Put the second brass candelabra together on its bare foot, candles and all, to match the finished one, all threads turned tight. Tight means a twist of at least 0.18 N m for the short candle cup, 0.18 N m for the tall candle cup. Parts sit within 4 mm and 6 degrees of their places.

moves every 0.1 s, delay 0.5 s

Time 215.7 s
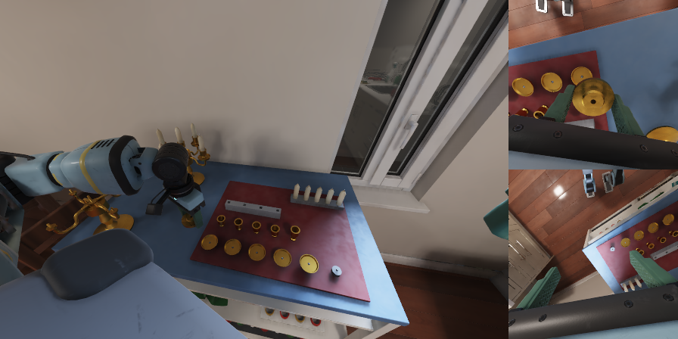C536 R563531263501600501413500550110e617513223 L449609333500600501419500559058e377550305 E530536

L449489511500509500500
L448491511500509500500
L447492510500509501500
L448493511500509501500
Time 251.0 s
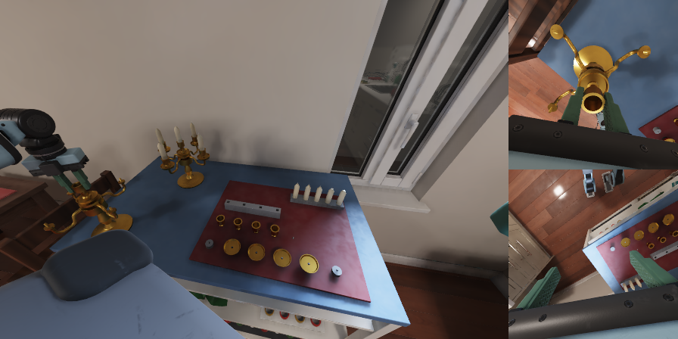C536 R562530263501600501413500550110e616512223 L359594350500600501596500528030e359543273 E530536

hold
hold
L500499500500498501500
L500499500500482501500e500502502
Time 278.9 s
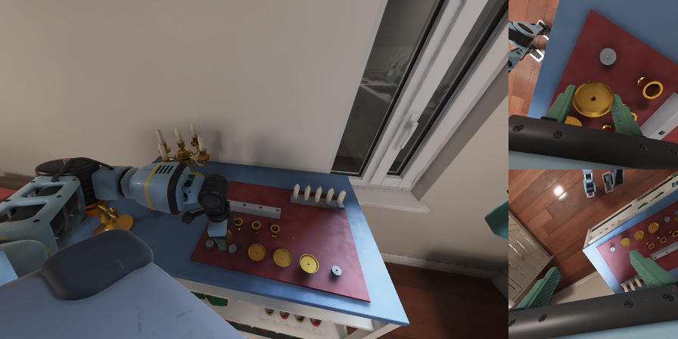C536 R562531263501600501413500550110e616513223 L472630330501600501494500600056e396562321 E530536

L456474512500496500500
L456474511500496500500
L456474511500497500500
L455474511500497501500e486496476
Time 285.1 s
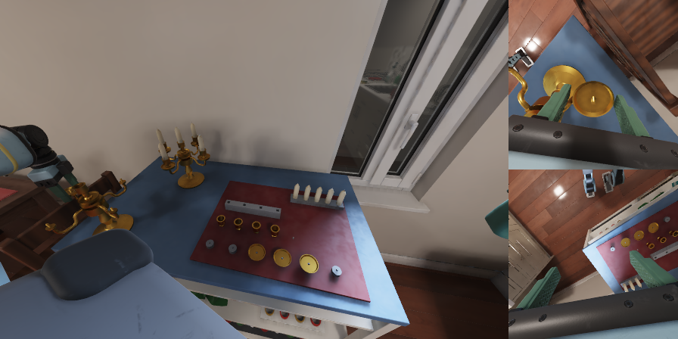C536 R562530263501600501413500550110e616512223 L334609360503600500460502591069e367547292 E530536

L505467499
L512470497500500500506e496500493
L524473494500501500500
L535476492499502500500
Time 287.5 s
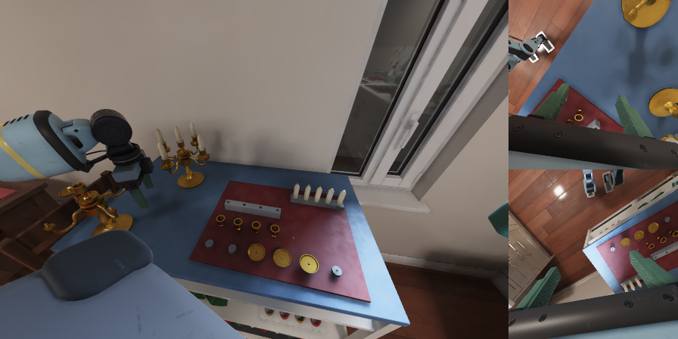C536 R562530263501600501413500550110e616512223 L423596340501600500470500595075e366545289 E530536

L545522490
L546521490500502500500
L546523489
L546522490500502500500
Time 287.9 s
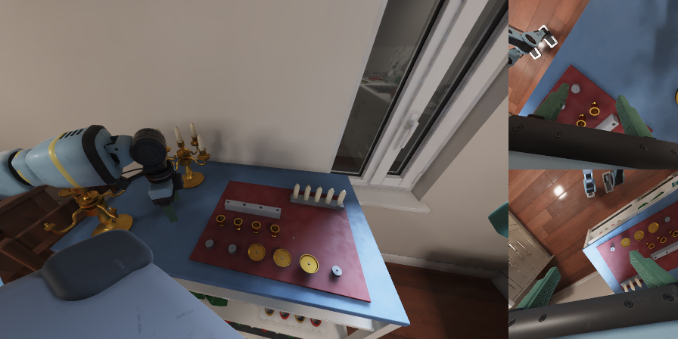C536 R562530263501600501413500550110e616512223 L441604337501600500473500596075e371548298 E530536

L545522490
L545522490500502499500
L546523490e544516519
L546523490501502500500e546515516
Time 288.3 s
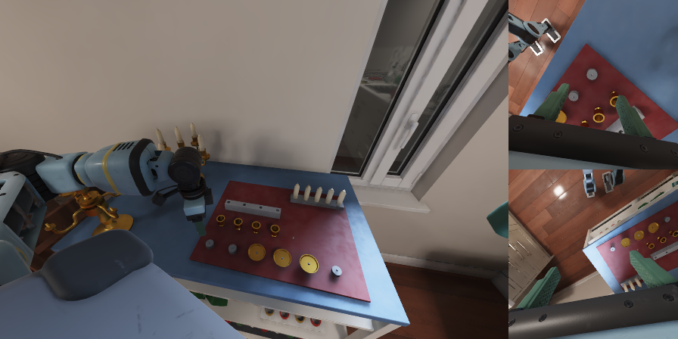C536 R562530263501600501413500550110e616512223 L461615332500600499475501597075e384553313 E530536

L542522491501502500500
L537522491500502500500
L526521494
L515517497
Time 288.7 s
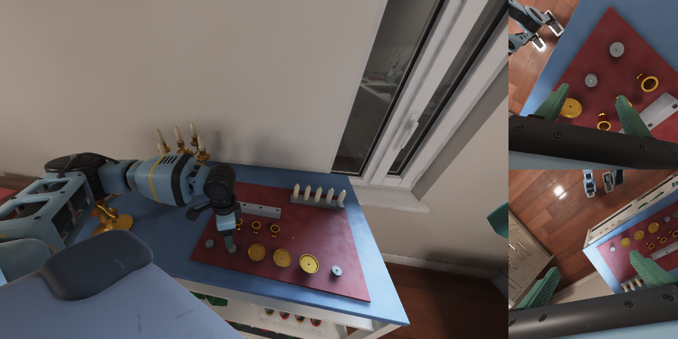C536 R562530263501600501413500550110e616512223 L481624328500600499478501597075e402561324 E530536

L506509499
hold
L500500500
hold
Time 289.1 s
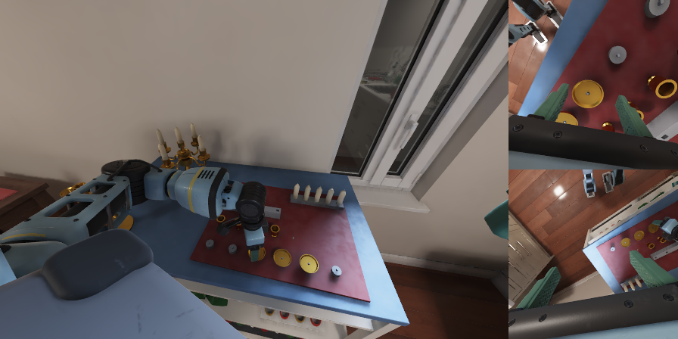C536 R562531263501600501413500550110e616513223 L499635324499600499480501598075e421569330 E530536

L500501500
L500506499500500499500
L500512499
L500514500
L500511500
L500507499
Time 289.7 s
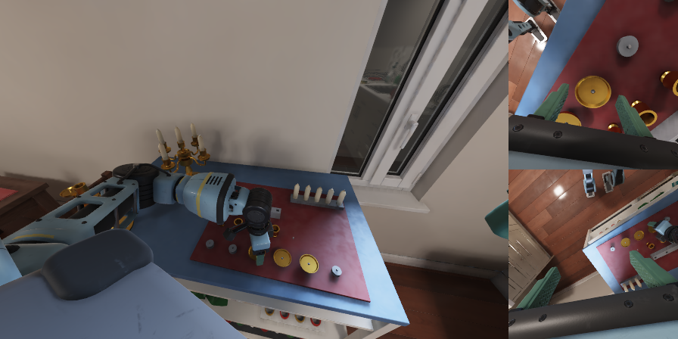C536 R562530263501600501413500550110e616512223 L501638324500600500480500598075e426572330 E530536

hold
hold
L500500501501500500460
L500500501501500500460
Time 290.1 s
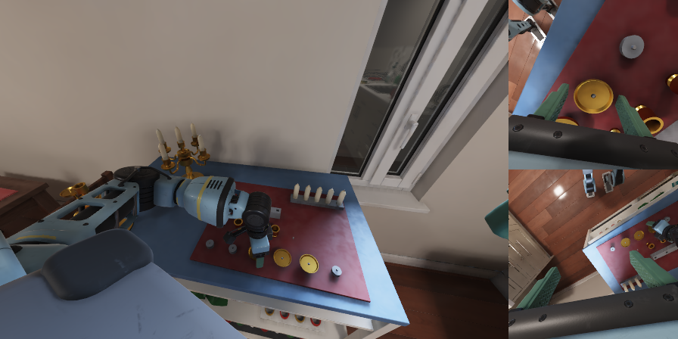C536 R562530263501600501413500550110e616513223 L502643324501600500480501598075e425574329 E530536

L500500500500500500460
L500499500500500500460
L500499500500500500490
L500500500500500500490
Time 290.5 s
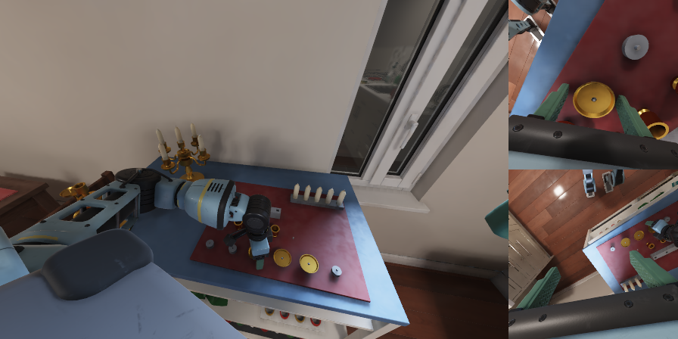C536 R562530263501600501413500550110e616512223 L501644323501600500480501598075e426575329 E530536

L500500500500500500490
hold
hold
hold
hold
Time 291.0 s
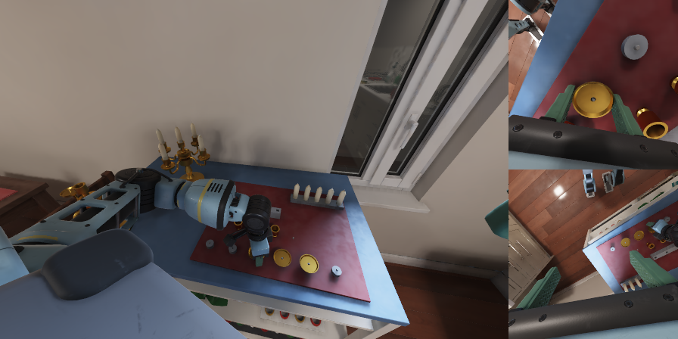C536 R562530263501600501413500550110e616513223 L501644324501600500480500598057e426575329 E530536

L500488500
L497477501
L488475505e486483502
L477478510500499500500
L466480515499498500500
L459483518499498500500
L455485520499498500500
L454485520500497501500
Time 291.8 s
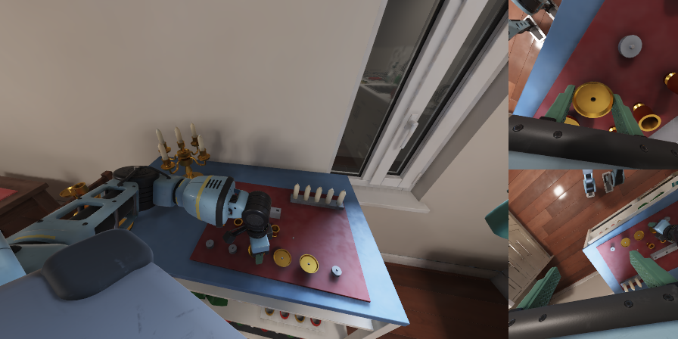C536 R562530263501600501413500550110e616512223 L501639324501600500480500598057e425573329 E530536

L455485520500497501500
L455485520500498501500
L455485520499498501500
L455485520499498500500
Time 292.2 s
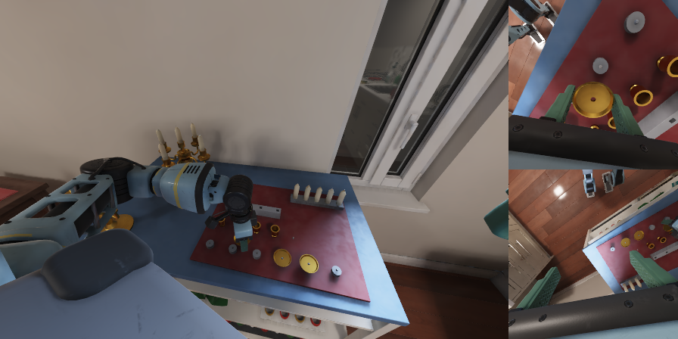C536 R563531263501600501413500550110e616513223 L485630331501600500478501598057e406564325 E530536

L455485520500498500500
L454486521500497501500
L455486520500497501500
L455485520500498500500
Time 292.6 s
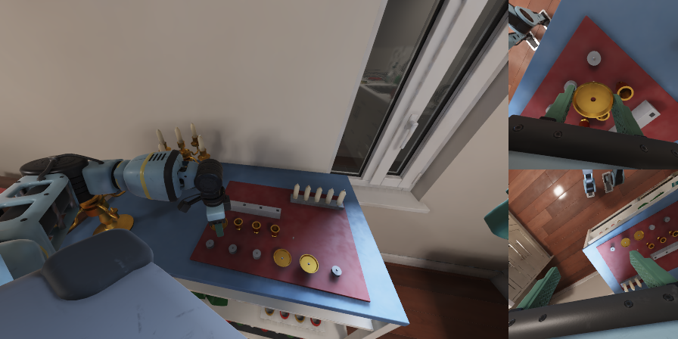C536 R563531263501600501413500550110e616513223 L467624339500600500475500597057e393559319 E530536

L455485521500498500500
L455485521500497501500
L455485520
L455485520500498500500
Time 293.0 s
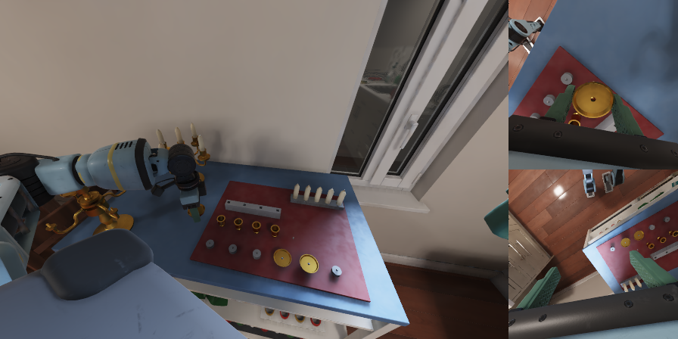C536 R563531263501600501413500550110e616513223 L447618347500600499471501596057e381554310 E530536

L454485520500497500500
L454486520
L455486521500498501500
L455487521500497501500
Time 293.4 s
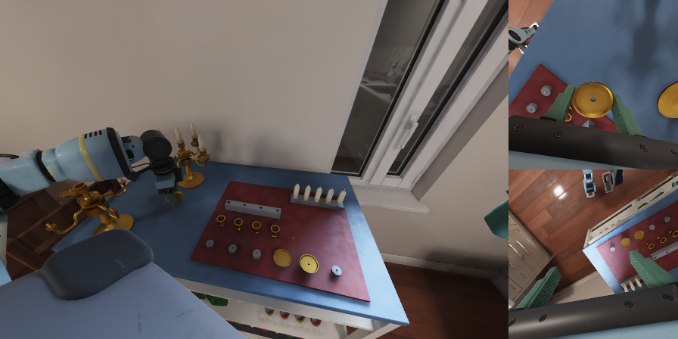C536 R563531263501600501413500550110e616513223 L427611356500600499468501595057e374550302 E530536

L455488521500497501500
L455490521500498501500
L459496519500498501500
L465504516500498501500
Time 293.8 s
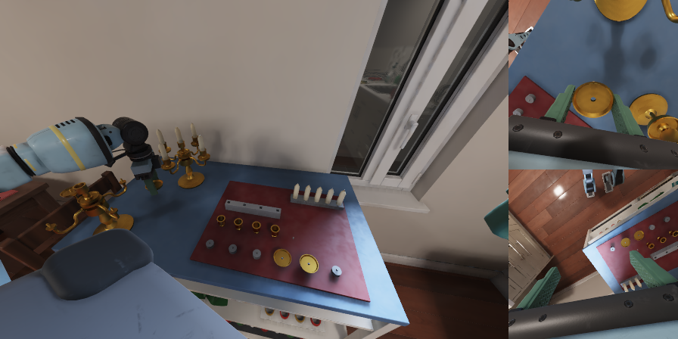C536 R563531263501600501413500550110e616513223 L407605365500600498465502594057e371548298 E530536

L477511511
L489515506
L497511502
hold
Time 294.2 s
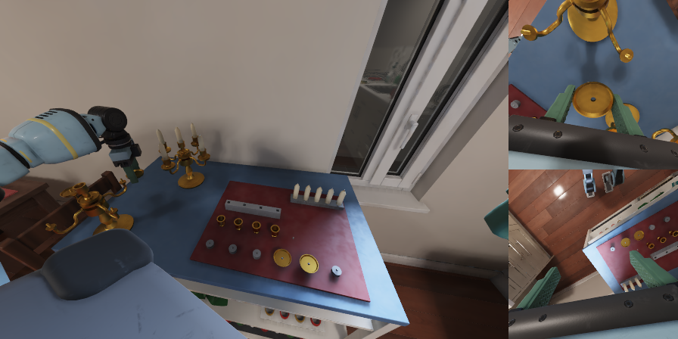C536 R563531263501600501413500550110e616513223 L387599374500600498461502592057e372548300 E530536

hold
L500500500
hold
L498500499
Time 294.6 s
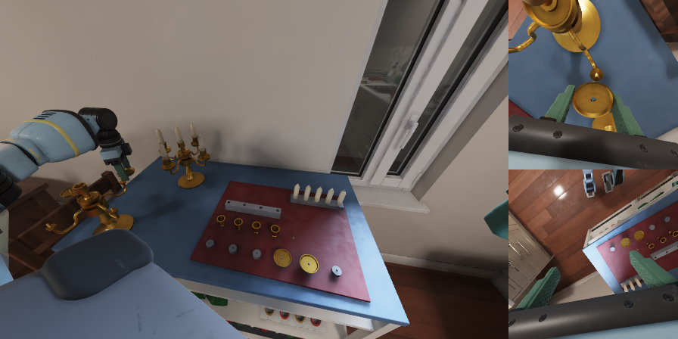C536 R563531263501600501413500550110e616513223 L376603379499600498460502591057e375550303 E530536

L497500498
L496500497
L496500498
L495500498
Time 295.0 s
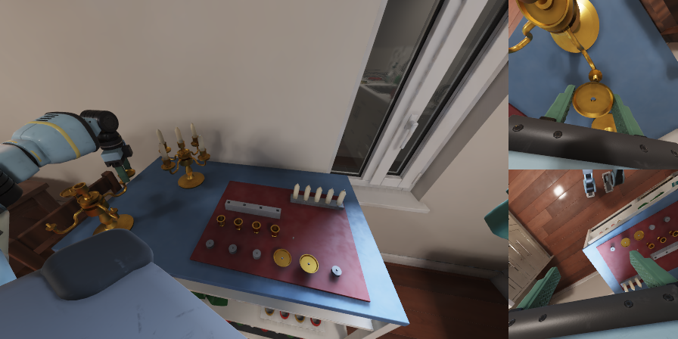C536 R563531263501600501413500550110e616513223 L375604379499600498460501591057e374550303 E530536

L495500497
L495500497
L496501498
L496501498
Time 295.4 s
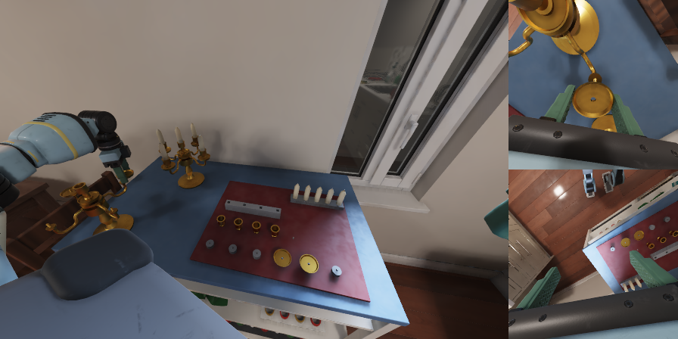C536 R563531263501600501413500550110e616513223 L374605378499600498460502592057e374550302 E530536

L496500498
L496501498
L497503498
L498504498
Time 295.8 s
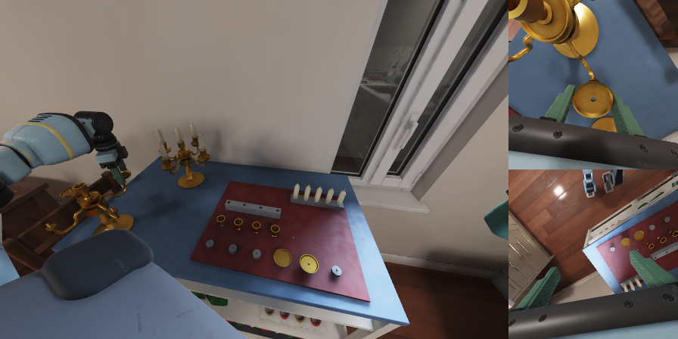C536 R563531263501600501413500550110e616513223 L372605377499600498460501591057e373549301 E530536

L499505499
L500505500
L501505500
L500505500
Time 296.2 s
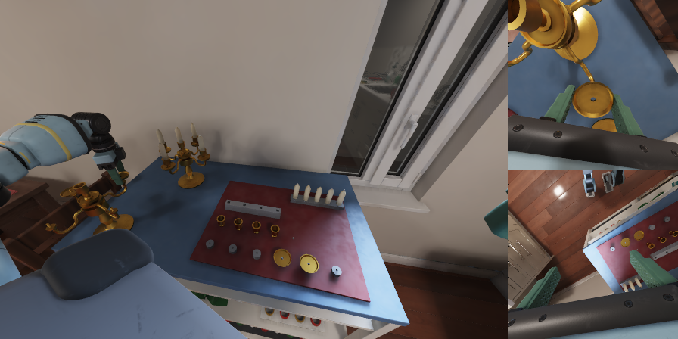C536 R563531263501600501413500550110e616513223 L370605376499600498460501591057e372549300 E530536

L500504500
L500504500
L500505500
hold
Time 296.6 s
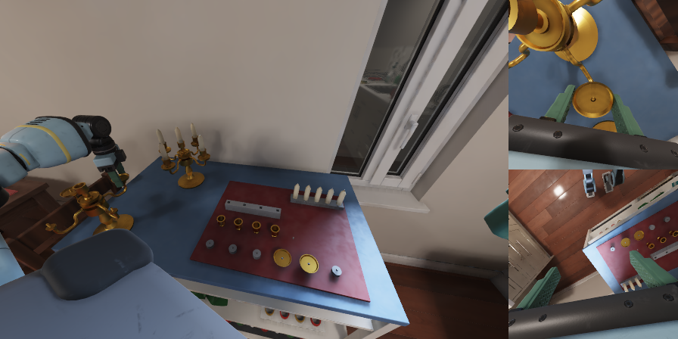C536 R563531263501600501413500550110e616513223 L370608376499600498460501591057e372549300 E530536

hold
L500501500500500500512
hold
hold
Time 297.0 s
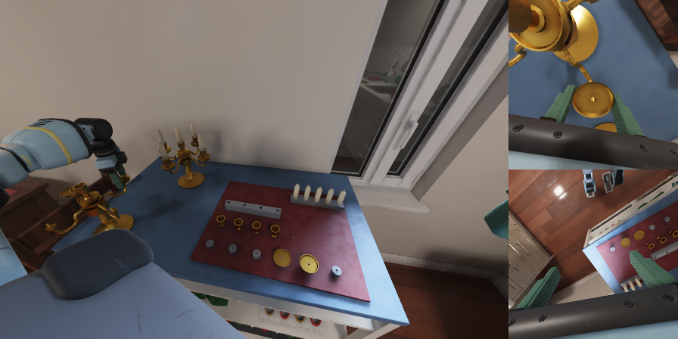C536 R563531263501600501413500550110e616513223 L370610376499600498460501591057e372550300 E530536

hold
L500497500
L500488500
L502479499500500500505
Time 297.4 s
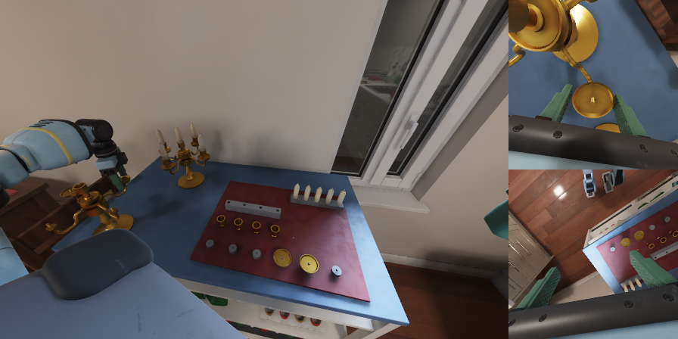C536 R563531263501600501413500550110e616513223 L370610376499600498460501591069e372550300 E530536

L510475496
L521477492
L533487487
L543497483500499500500
L547505482
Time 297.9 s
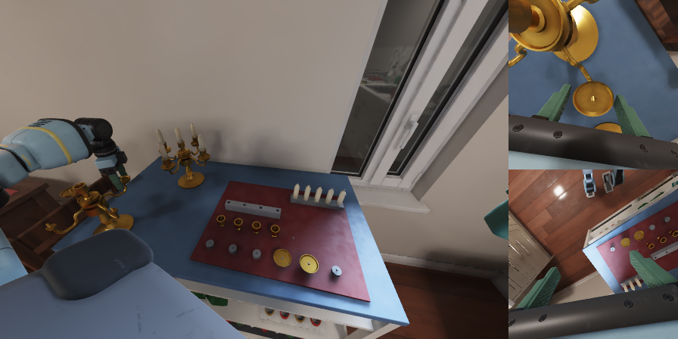C536 R563531263501600501413500550110e616513223 L370608376499600498460501591069e372549300 E530536

L549509482
L548511482
L548512482
L547513482500500499500
